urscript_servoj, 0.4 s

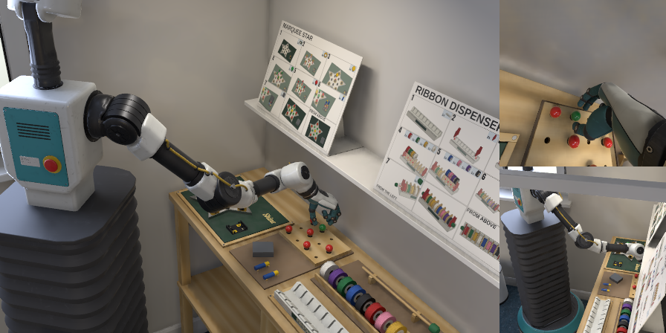R joints 17 37 52 5 -52 57, 422 -655 60, -1 -1 -100, 42 -91 0, 32, tips 15 23 125, 24 70 125, 6 70 125, -10 40 66, -21 39 59. Torso joints 447. Base. Camera -1188 -743 1160, 85 18 -49, 21 -98 1
servoj([0.3051, 0.6534, 0.9104, 0.0824, -0.9123, 0.9908])
rq_move(169)
set_thumb([0.015, 0.023, 0.125])
set_index([0.024, 0.070, 0.125])
set_middle([0.006, 0.070, 0.125])
set_ring([-0.010, 0.040, 0.066])
set_little([-0.021, 0.039, 0.059])
set_torso([0.447])
set_base([0.000, 0.000, 0.0000])

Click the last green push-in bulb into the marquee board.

servoj([0.3424, 0.6284, 0.8154, 0.0586, -0.8467, 0.9820])
rq_move(170)
set_middle([0.006, 0.071, 0.125])
set_ring([-0.010, 0.040, 0.065])
